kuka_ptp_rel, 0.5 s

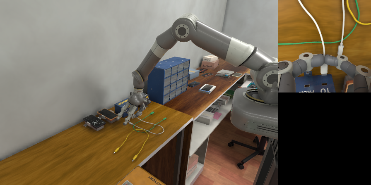R joints -7 58 -15 86 20 43 -110, 693 -11 36, 7 9 -99, 29 95 11, 0, tips 0 -12 159, 30 120 162, 0 8 161, -30 126 155. Torso joints 879. Base. Camera 199 854 661, 43 -80 -41, -88 -47 -1

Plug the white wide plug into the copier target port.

PTP_REL {A1 -0.12, A2 2.29, A3 -1.15, A4 -4.60, A5 -0.53, A6 3.03, A7 -0.20}
SET_index({index_x 0.0, index_y 6.0, index_z -6.0})
